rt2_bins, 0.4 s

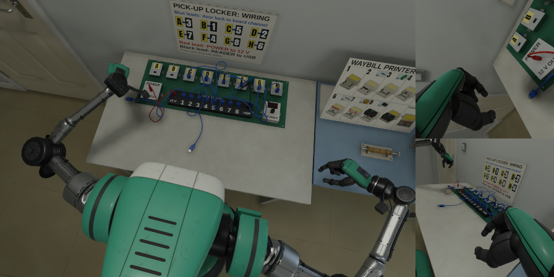R 329 -451 222, -11 55 -83, 75 59 29, 12, tips 15 28 124, 15 66 126, 6 44 74, -10 40 66, -21 39 60. L 524 397 208, -3 53 -85, -100 -6 0, 17, tips 15 -24 125, 15 -69 126, 6 -43 74, -10 -40 66, -22 -39 59. Base. Camera 92 -82 1061, 31 7 -95, 23 -97 0

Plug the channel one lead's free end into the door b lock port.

0 128 128 128 128 128 128 224 128 128 128 128 128 128 128 128 128 128 128 128 128 128 128 143 128 48 128 128 128 210 128 128 128 128 128 128 128 128 128 128 128 128 128 128 128 128 128 128
